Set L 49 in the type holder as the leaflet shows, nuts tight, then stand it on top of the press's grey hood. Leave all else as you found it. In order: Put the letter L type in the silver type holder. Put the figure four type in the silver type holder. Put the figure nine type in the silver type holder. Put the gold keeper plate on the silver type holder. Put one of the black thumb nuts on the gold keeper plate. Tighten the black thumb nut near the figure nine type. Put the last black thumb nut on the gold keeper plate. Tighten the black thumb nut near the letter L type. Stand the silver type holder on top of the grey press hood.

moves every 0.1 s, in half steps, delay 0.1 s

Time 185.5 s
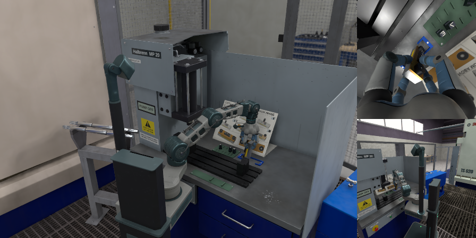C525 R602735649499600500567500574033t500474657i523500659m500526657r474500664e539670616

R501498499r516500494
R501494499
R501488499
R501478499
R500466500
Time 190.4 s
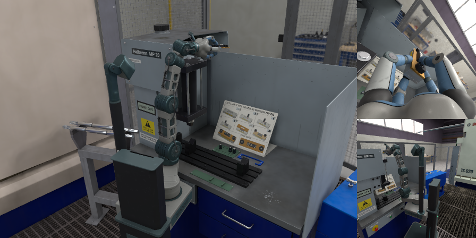C525 R541577656570513570571499430033t500474657i521500658m500526657r473500664e474636591

R399442486518484486500e451506471
R399442483518482486500e452506467
R400446479518480486500e455506464
R401450475518480486500e456508462
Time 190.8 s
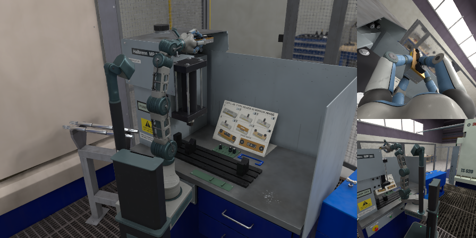C525 R519567653561499579579500439033t500474657i521500658m500526657r473500664e464636585

R400452470516480488500e457510461
R400454470518480489500e461510459
R400462476515476492500e464510459
R400472485511474494500e467508465
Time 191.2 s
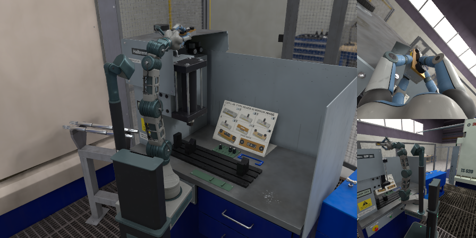C525 R497558647548486587587501452033t500474657i521500658m500526657r473500664e456637577

R409482495507474495500e473506470
R426488500506476497500e482508478
R449492502504482498500e489506485
R469492501503488500500e495506490
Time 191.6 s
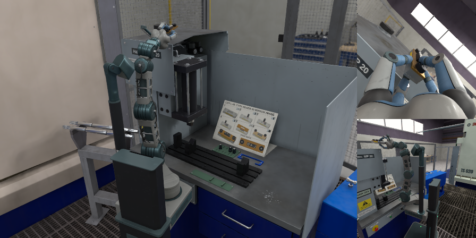C525 R479556647531483593595500468033t500474657i521500658m500526657r473500664e452638573

R484492499e498504493
Re501504496
hold
R503492500504500498500
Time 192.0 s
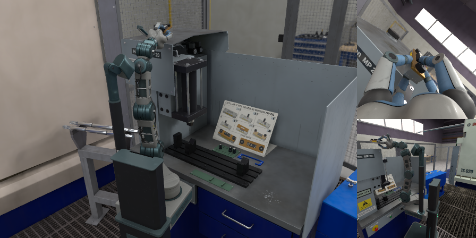C525 R475556647528483594596501472033t500474657i521500658m500526657r473500664e452637572

R501492499506500497500
hold
hold
R496492507501500501500e500496530
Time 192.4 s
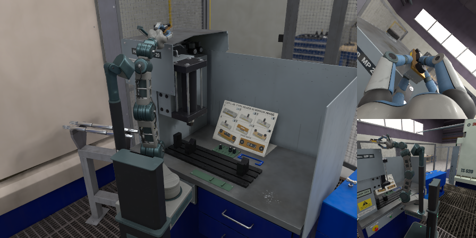C525 R475556647528482594596500472033t500474657i521500658m500526657r473500664e452638571

R491494522496498502500e504490564
R486500533493498502500e523488600
R494502524496500502500e528492585
R505498510500502500500e517496543
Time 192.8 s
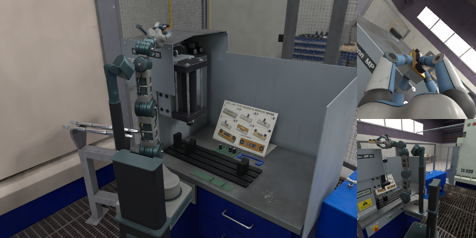C525 R473557651528488595596500472033t500474657i521500658m500526657r473500664e455636588

Re506496514
R498490496
hold
hold
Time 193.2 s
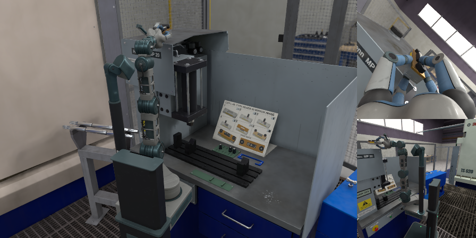C525 R473557652528489595596500472033t500474657i522500659m500526657r473500664e455636589

R497496503503500500500e487498464
R493506507e474498433
R489512512500500500500e474498449
R488512516497500500500e479496481
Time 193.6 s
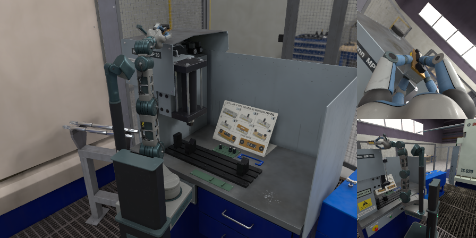C525 R473559654528491595596500472033t500474657i522500659m500526657r473500664e452637581

R490510520496500502500e487494505
R491508516497500500500e492494509
R496508507500500500500e488498481
R500512500e481500453
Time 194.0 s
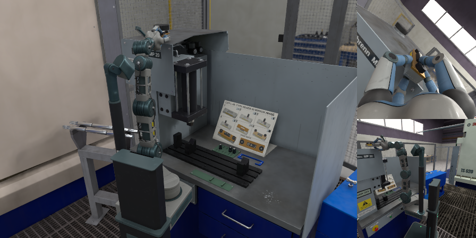C525 R471563658529496596596500471033t500474657i522500659m500526657r473500664e449636580

R501512496e479504451
R500510497e483504465
R501508501i485500493e491502478
R504502504e494500486
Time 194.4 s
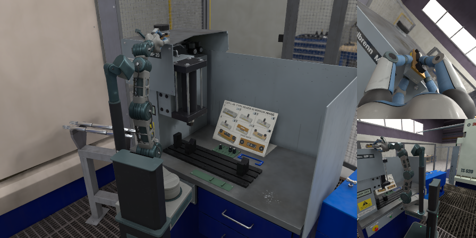C525 R470567658528496596596500472033t500474657i522500659m500526657r473500664e446637572

R507496501e497500494
R507496501e500500497
Re499498499
hold
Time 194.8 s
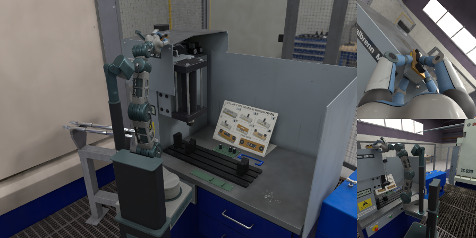C525 R470567658528496596596500472033t500474657i522500659m500526657r473500664e446638572

hold
R506496503
R506498503
hold
